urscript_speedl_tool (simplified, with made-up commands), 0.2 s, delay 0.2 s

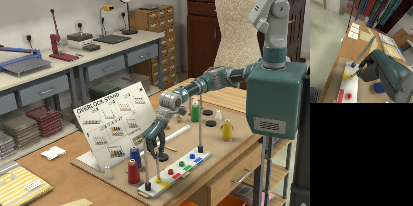R -36 784 1277, 8 98 -19, -84 -4 -54, 2, tips 15 34 124, 16 57 126, 7 45 63, -10 43 56, -22 42 51. Base. Camera 941, -2 40 92, 100 6 0

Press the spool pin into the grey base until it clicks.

speedl(in_tool([0.000, 0.000, 0.000, 0.00, 0.00, 0.00]), a=5)
rq_move(229)
set_thumb([0.000, 0.000, 0.000])
set_index([-0.001, 0.006, 0.000])
set_middle([0.000, -0.011, 0.023])
set_ring([0.000, -0.005, 0.011])
set_little([-0.003, -0.003, 0.014])
set_base([0.000, 0.000, 0.00])
